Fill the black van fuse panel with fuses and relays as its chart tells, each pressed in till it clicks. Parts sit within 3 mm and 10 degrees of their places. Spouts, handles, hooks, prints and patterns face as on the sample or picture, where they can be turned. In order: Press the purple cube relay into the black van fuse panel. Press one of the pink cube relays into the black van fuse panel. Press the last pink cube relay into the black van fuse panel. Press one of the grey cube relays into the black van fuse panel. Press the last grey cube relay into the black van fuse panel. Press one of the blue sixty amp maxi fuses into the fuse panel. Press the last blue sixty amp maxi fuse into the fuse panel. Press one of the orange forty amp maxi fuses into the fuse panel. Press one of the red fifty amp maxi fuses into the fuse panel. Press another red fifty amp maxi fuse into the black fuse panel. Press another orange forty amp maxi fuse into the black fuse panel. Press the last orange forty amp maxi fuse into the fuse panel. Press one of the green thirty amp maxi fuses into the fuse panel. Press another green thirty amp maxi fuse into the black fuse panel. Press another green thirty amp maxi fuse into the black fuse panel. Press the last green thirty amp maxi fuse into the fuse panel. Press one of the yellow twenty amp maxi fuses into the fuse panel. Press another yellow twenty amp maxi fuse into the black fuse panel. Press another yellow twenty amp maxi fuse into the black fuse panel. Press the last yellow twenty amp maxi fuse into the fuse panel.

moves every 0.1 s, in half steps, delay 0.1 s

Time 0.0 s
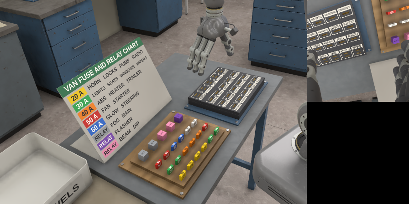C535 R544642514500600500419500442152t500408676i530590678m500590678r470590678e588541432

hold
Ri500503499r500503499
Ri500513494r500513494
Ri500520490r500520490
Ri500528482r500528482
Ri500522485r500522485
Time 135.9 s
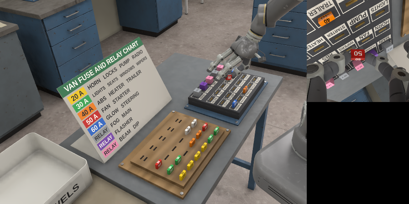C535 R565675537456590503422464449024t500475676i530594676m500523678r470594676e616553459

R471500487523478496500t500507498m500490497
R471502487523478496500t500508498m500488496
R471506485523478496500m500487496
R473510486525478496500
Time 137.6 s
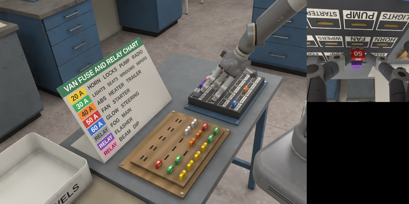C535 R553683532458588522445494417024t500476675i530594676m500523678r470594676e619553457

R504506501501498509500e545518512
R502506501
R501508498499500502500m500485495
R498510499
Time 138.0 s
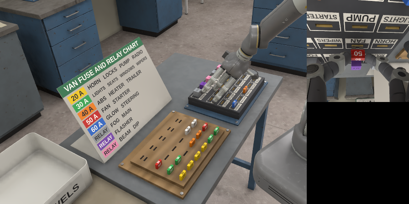C535 R554685532454586522446492416024t500476675i530594676m500523677r470594676e625556460

R499508502
R500508500
R500510500
R500510500
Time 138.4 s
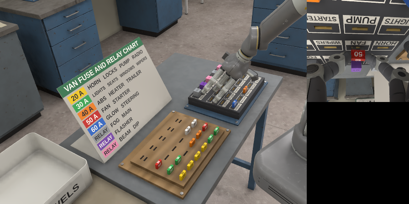C535 R554686532454586521446492416024t500476675i530594676m500523677r470594676e625556461

Rt500509497
Rm500484495
hold
hold
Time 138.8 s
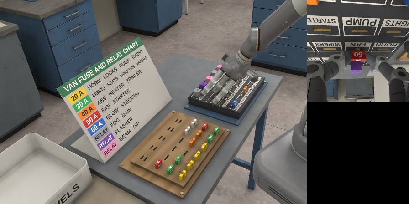C535 R554687532454586521446492416023t500476675i530594676m500523677r470594676e625557461

Rt500505499m500492498
Rt500499500m500499500
Rt500498500m500501500
Rt500497500m500503500
Rt500496500m500503500
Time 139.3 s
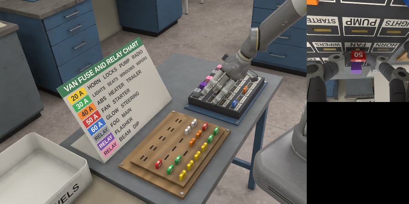C535 R554687532454586521446492416027t500474676i530594676m500524678r470594676e625557461

Rt500494500i500509496m500506500r500509496
Ri500516492r500519490
Rt500496500i500521488m500503500r500518490
Ri500519488m500501500r500516490
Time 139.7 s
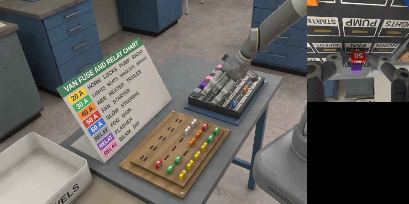C535 R554687532454586521446492416038t500469676i530605671m500530678r470606670e625557461

Ri500515489r500513491
R500500500499500497500i500509492r500510492
R498498499496500494500i500504496r500507494
R496496499491500488500i500505496r500503497
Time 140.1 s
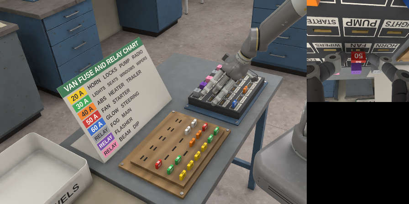C535 R554687532455587521446492416039t500468676i530620661m500530678r470622660e623556461

R497494501489500483500i500505496r500505496
R495494502487500478500
R495496502484500475500i500503497
R495496502482500472500
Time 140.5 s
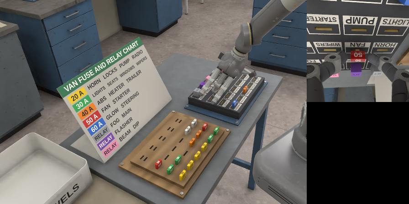C535 R553687532467594512445491417039t500468676i530624658m500530678r470624658e609553461

R497496503482500472500
R497496503484500473500
R497498503485500476500
R497500503488500481500
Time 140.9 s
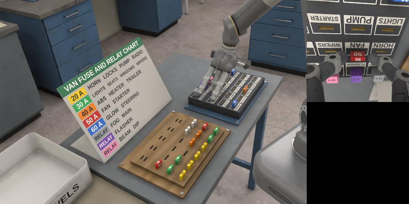C535 R553686532486599500443492418039t500468676i530625657m500530678r470625657e597556465

R497502501491500484500
R497502501495500490500
hold
hold
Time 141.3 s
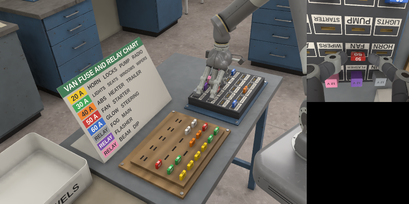C535 R553686533495600494443492418039t500468676i530625657m500530678r470625657e593558467

hold
Rt500508500m500492500
Rt500503499i500499501m500495499r500499501
Rt500515496i500495504m500478493r500496503
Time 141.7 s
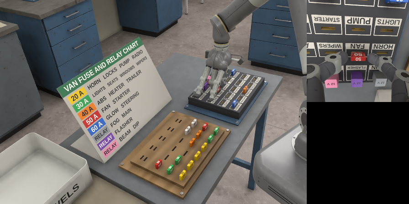C535 R553686533495600494443492418031t500471676i530625657m500526678r470625657e593558467

Rt500504500i500500501m500496500r500499500
Rt500499501i500501499m500503501r500501499
Rt500511496i500499501m500483494r500499501
R501500498498500499500t500525489i500493505m500462481r500495504
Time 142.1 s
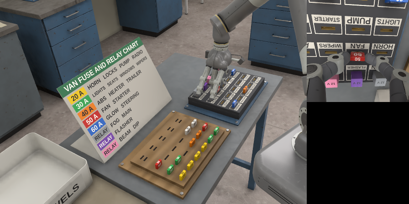C535 R553686533495600494443492418026t500474675i530624658m500523677r470624657e593558467

Rt500534483m500450470r500493506
R500502500i500492506m500453471r500492506
R499508502t500534484i500492505m500452471r500492506
R499516502i500492505r500492506
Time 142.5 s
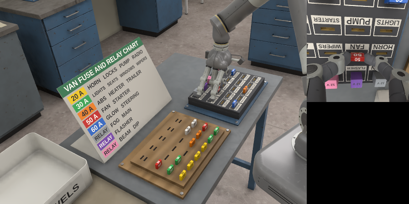C535 R553687533496600493443492418021t500476674i530614665m500521676r470615664e593558468

R500526500i500492505r500492505
R500532500i500493504r500492505
R501540498i500494504r500492505
R501534498i500494504m500450470r500492505
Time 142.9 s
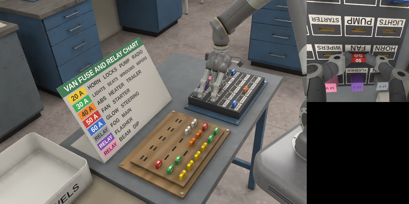C535 R553689533496600495442493418021t500479672i530605670m500523677r470606671e592559469

Rt500530486i500495503r500492505
R498524495i500494503r500493504
R498508495i500493504m500448469
R499498496
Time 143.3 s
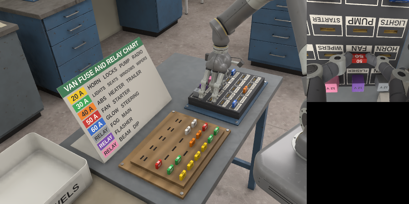C535 R553689533496600495443494418021t500478673i530599674m500523678r470598675e592559468

R499494497
R499492497
hold
hold
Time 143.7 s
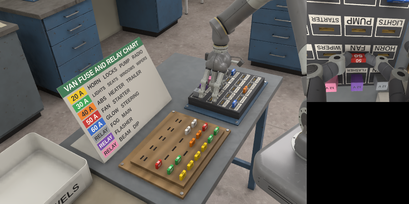C535 R553688533496600493443492418021t500477673i530595676m500522677r470597676e592559468

hold
hold
hold
R500496500
R502494501
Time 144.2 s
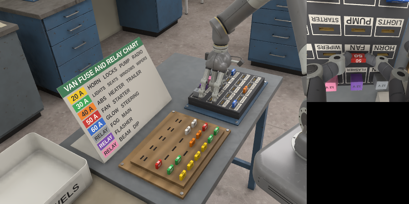C535 R552688533496600493443492418021t500477673i530595676m500522677r470597676e593559468

hold
hold
hold
Rt500525489i500499500m500461479
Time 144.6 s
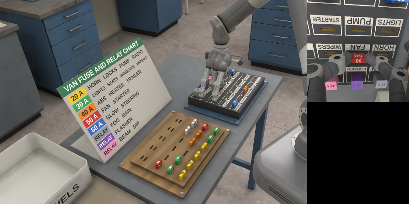C535 R553687533496600493443492418021t500477673i530595676m500522677r470597676e593559468

Rt500509497i500499500m500485495
Rt500499500i500501500m500501500
Rt500498500i500501500m500502500
Rt500496500m500502500
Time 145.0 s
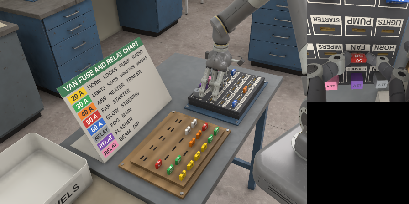C535 R553687533496600493443492418026t500476674i530596676m500525678r470597676e593559468

hold
Rm500501500
hold
R500498500t500501500
R500492500t500499501i500514492m500502500r500513492
R500484500t500497502i500517490m500503500r500517490
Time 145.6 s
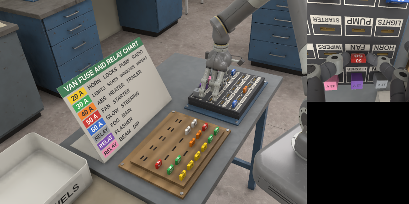C535 R553687533496600493443492418030t500473674i530597675m500526678r470599675e593558468

R500476500i500519489r500516490
R500472500t500497501i500517488r500516489
R500476500i500512490r500512490
R500484500r500509492
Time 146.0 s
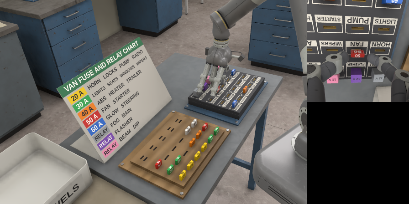C535 R553681533496600493443492418036t500470675i530619662m500529678r470621661e593556465

Ri500503497r500504496
R500498500i500503497
Ri500503497r500505496
Ri500504497r500505496
